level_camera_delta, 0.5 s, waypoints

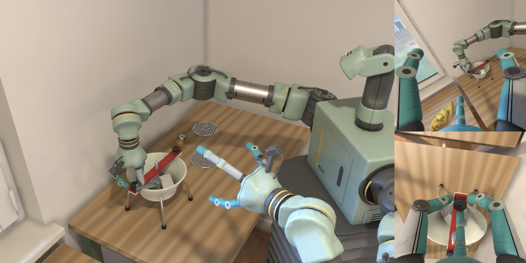R -204 870 1000, 0 100 0, -60 0 80, 34, tips 0 -25 147, 22 13 147, -22 13 147. L 51 574 713, -61 7 79, 77 -17 61, 142, tips 0 82 147, 71 -41 147, -71 -41 147. Base. Camera 1050, -1 56 83, 100 1 0

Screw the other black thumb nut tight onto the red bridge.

R501500500500506500474t500510500i495497500m507495500 L500500500500500500500 B500500500
